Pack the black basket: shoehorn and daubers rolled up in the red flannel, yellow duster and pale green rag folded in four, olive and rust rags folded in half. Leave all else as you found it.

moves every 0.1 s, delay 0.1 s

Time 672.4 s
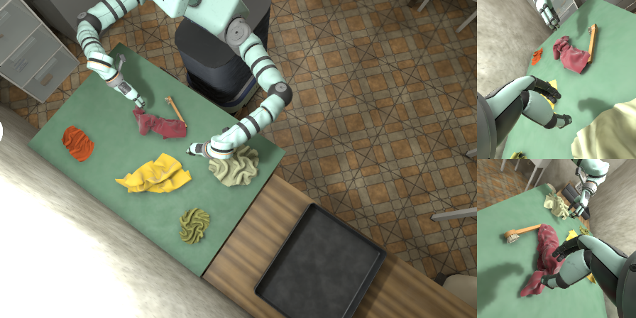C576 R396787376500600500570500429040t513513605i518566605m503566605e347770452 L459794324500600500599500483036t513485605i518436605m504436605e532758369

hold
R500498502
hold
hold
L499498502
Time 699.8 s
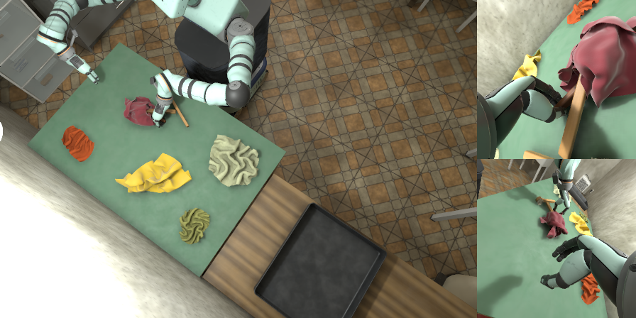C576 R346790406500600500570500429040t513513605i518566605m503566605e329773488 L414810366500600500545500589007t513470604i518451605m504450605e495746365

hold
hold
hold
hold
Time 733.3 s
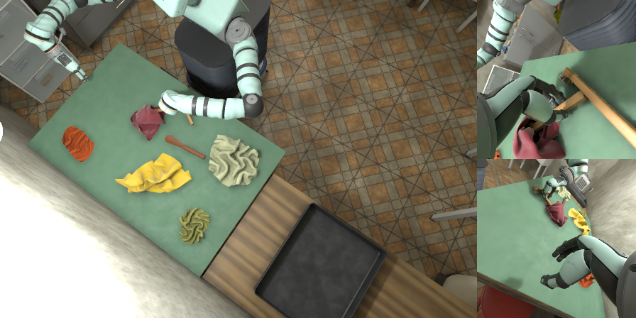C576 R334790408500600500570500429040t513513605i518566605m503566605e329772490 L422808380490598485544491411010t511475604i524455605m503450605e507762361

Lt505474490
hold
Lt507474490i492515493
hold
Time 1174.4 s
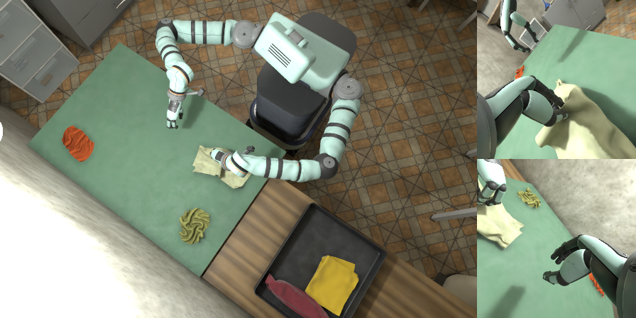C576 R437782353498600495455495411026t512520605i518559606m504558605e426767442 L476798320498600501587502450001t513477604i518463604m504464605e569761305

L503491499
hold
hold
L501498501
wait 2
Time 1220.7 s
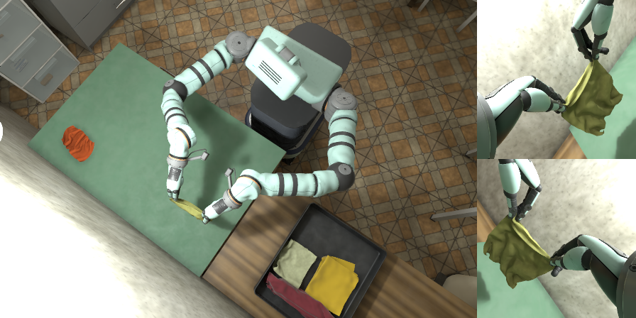C576 R443761280488592461473460412000t515546602i517552606m504529599e436769379 L469761262468591476573540555000t514463605i519454606m503460605e574742292

hold
hold
hold
hold
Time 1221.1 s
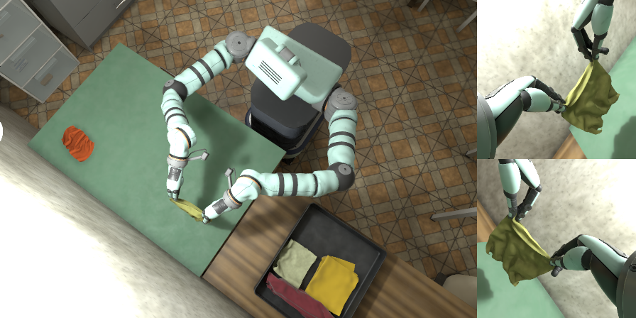C576 R443761280488592461473460412000t515546603i517552606m504529599e436769379 L469761262468591476573540555000t514463605i519454606m503460605e574742292

hold
hold
hold
hold
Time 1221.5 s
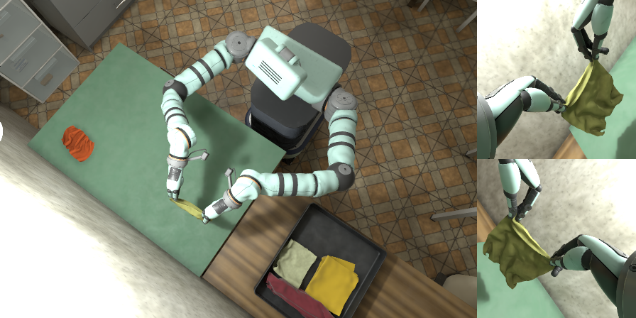C576 R443761280488592461473460412000t515546603i517552606m504529599e436769379 L469761262468591476573540555000t514463605i519454606m503460605e574742292

hold
hold
hold
hold
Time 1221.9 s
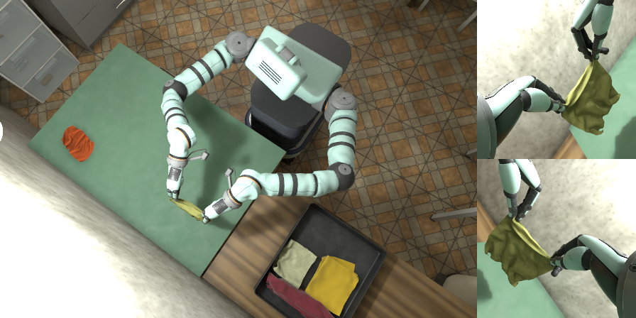C576 R443761280488592461473460412000t515546603i517552606m504529599e436769379 L469761262468591476573540555000t514463605i519454606m503460605e574742292

hold
hold
hold
Re498492504
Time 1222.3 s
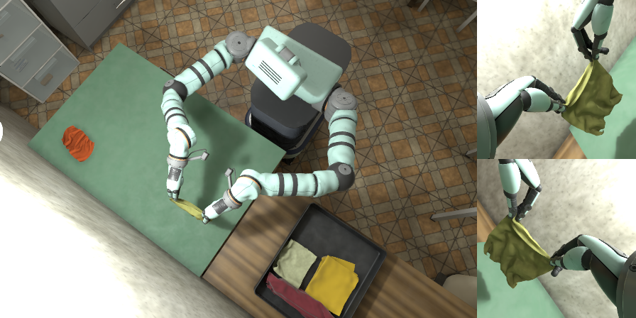C576 R443761280488592461473460412000t515546602i517552606m504529599e436769379 L469761262468591476573540555000t514463605i519454606m503460605e574742292

Re495481509
Re495476510
Re496475511
Re498475511
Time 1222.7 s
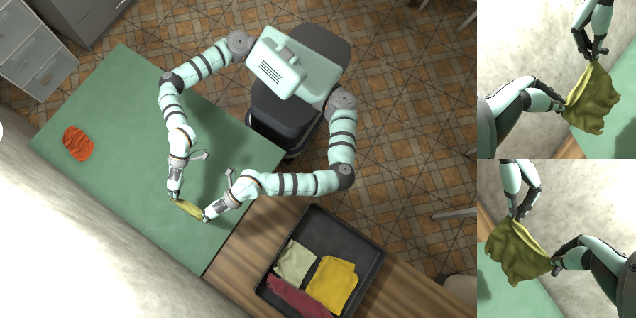C576 R443761280488591461473460412000t515546602i517552606m504529599e434758384 L469761262468591476573540555000t514463605i519454606m503460605e574742292

Re501475508
Re502483505
hold
hold
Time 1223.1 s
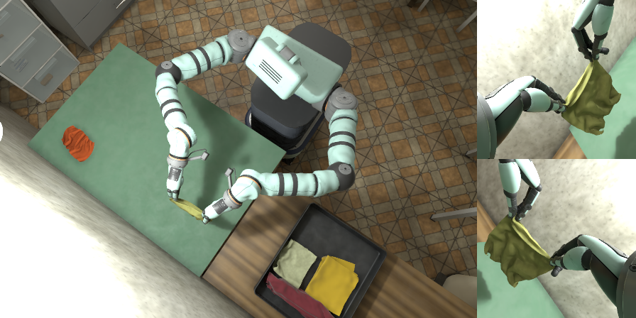C576 R443761280488591461473460413000t515546602i517552606m504529599e434750387 L469761262467591476573541555000t514463605i519454606m503460605e575742293

hold
hold
hold
hold
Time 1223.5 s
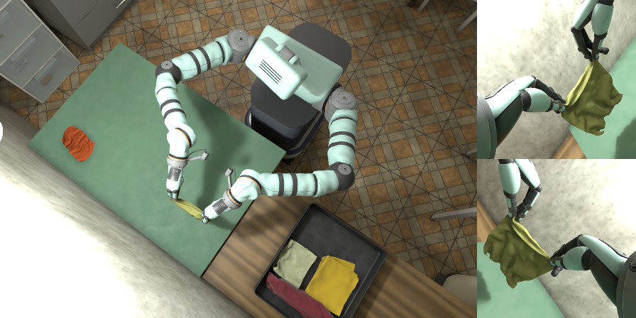C576 R443761280488592461473460412000t515546602i517552606m504529599e434750387 L469761262468591476573540555000t514463605i519454606m503460605e574742293

hold
hold
hold
R500507500 L500507500
R499515500500499500500 L499515499500501499500
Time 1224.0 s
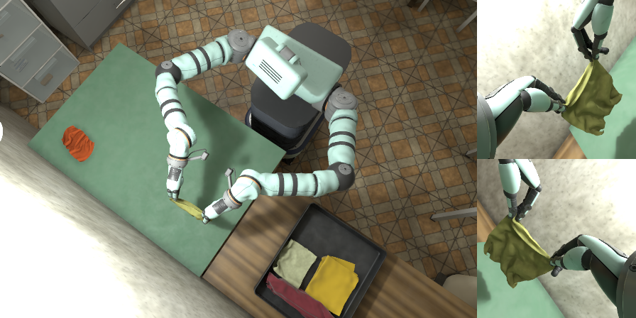C576 R443763280488592462473460412000t515546602i517552606m504529599e434751387 L469763262467591476573541555000t514463605i519454606m503460605e574742292

R498518499 L499518499
R499518499501499500500 L499518499501501499500
R500517499501499500500 L499518499
R499518499501499500500 L500518499500502500500
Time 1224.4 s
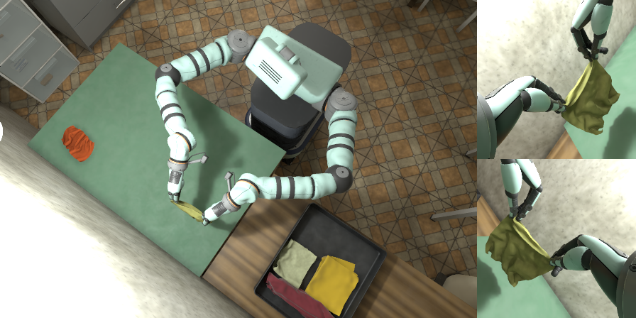C576 R442771279489592462475461412000t515546602i517552606m504529599e433756387 L468772261469592477574539555000t514463605i519454606m503460605e574747291

R499518499501499499500 L500518500500502499500
R500518500501499499500 L500519500501501499500
R501517502e499508499 L501518502
R502517504 L503517504
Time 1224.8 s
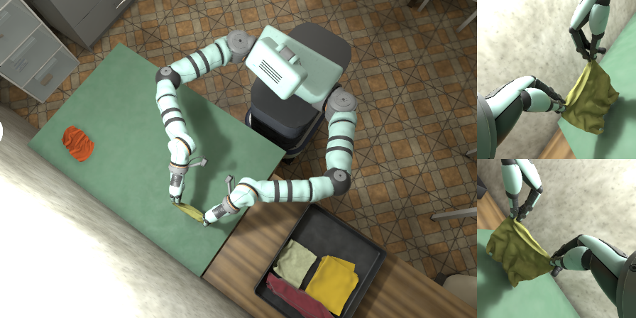C576 R442780279490593463476462411000t515546602i517552606m504529599e432759387 L468781261469593479576538553000t514463605i519454606m503460605e574751290

R504516506 L505516506
R506516508 L506516508
R508513511 L508513511
R509510514 L510510514
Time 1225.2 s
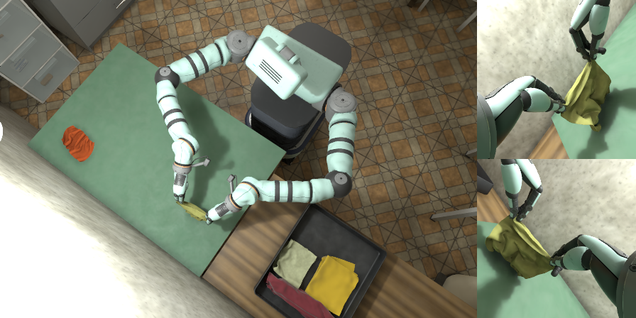C576 R444788282490592463476462411000t515546602i517552606m504529599e430763390 L470788264469593478576538553000t514463605i519454606m503460605e577754288

R511508515 L510508515
R511507515 L510507515
R511507516 L511507515e506501499
R511507516 L511507516
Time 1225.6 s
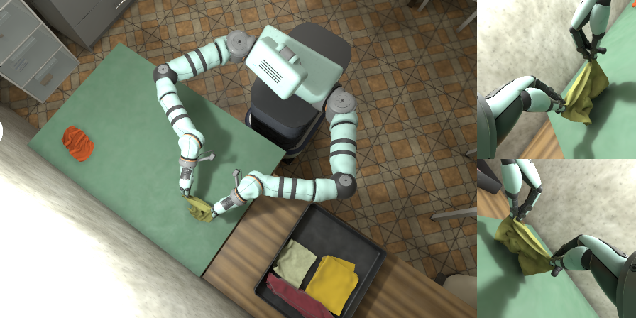C576 R449792288490592463476462411000t515546602i517552606m504529599e427765393 L475792270469592478576538553000t514463605i519454606m503460605e581755287

R511507516 L511506516
R511506515 L511506516
R511505515 L511506516
R511505516e498500504 L512506516
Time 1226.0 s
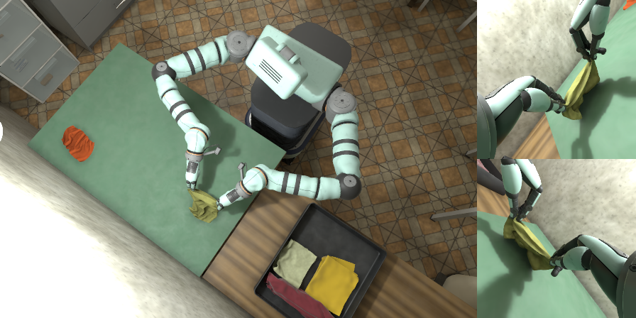C576 R453795295490592463475462411000t515546602i517552606m504529599e425766397 L479795277469592478576538553000t514463605i519454606m503460605e585756287

R512506516 L512505516
R511505516 L511505516
R511505516 L511505516
R512505516 L511505517e503500500
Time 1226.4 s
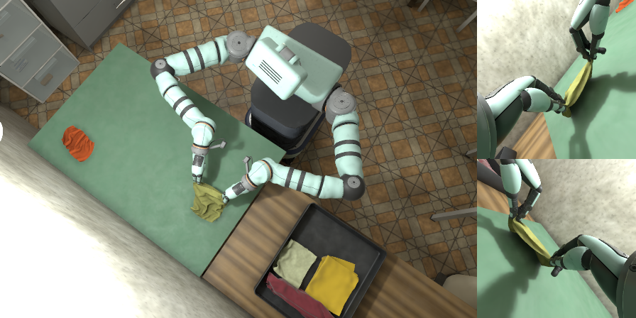C576 R458798302490592463475462411000t515546602i517552606m504529599e424766400 L484798284469592478576538553000t514463605i519454606m503460605e588757286

R512505516 L511505516
R511504516 L511504516
R511503516 L512503517
R512503517 L512503517
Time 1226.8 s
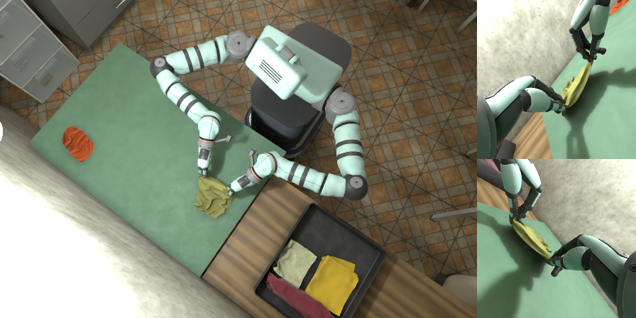C576 R463801309490592463476462411000t515546602i517552606m504529599e423767402 L489801291469592478576538553000t514463605i519454606m503461605e590757286

R513502517 L512502517
R512501516 L512501517
R512502516 L511501517
R511503516e499499502 L511503516
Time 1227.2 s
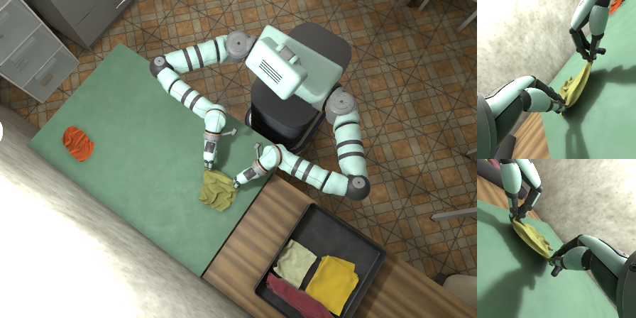C576 R468802316490592463476462411000t515546602i517552606m504529599e423768404 L494802298469592478576538553000t514463605i519454606m503461605e592758286

R509506514 L509506513
R508509510 L507509510e499503499
R504509504 L503510505
R500508500 L500509501500500499500
